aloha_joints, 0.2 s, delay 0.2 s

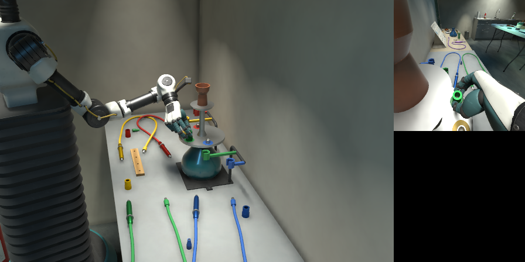R joints 32 -1 70 -50 -102 132, 525 -376 222, 41 -36 -84, -67 -75 0, 21, tips 15 28 124, 25 63 126, 6 64 125, -10 43 56, -22 42 51. Torso joints 432. Base. Camera -152 -1603 922, 45 77 -44, 87 -50 1
[0.561, -0.011, 1.220, -0.869, -1.786, 2.311, 0.21, 0.015, 0.028, 0.124, 0.025, 0.063, 0.126, 0.006, 0.064, 0.125, -0.010, 0.043, 0.056, -0.022, 0.042, 0.051, 0.432, 0.000, 0.000, 0.000]

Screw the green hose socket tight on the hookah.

[0.283, 0.115, 1.671, -0.555, -1.444, 1.724, 0.27, 0.015, 0.025, 0.124, 0.025, 0.065, 0.126, 0.005, 0.068, 0.125, -0.010, 0.042, 0.056, -0.021, 0.042, 0.051, 0.432, 0.000, 0.000, 0.000]
